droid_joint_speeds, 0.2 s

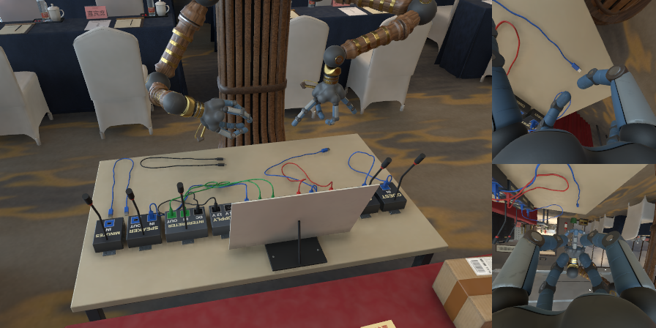R joints 81 35 -83 108 100 -91 -121, 533 -165 226, -9 90 -43, -80 19 57, 38, tips 0 -29 179, 29 0 179, 0 28 179, -29 0 179. L joints 54 87 -115 133 70 -74 93, 468 198 157, 0 0 -100, -98 -18 0, 24, tips 0 22 163, 146 0 157, 0 -22 163, -146 0 158. Torso joints 384. Base. Camera 1773 -398 965, -79 15 -60, 19 98 0

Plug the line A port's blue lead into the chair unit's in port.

[0.01, 0.00, 0.00, -0.01, 0.01, -0.01, -0.01, 0.80, 0.000, 0.000, 0.000, 0.000, 0.000, 0.000, 0.000, 0.000, 0.000, 0.000, 0.000, 0.000, -0.01, 0.00, 0.00, 0.00, 0.00, -0.01, 0.01, 0.87, 0.000, 0.000, 0.000, 0.000, 0.000, 0.000, 0.000, 0.000, 0.000, 0.000, 0.000, 0.000, 0.000, 0.000, 0.168, 0.00]
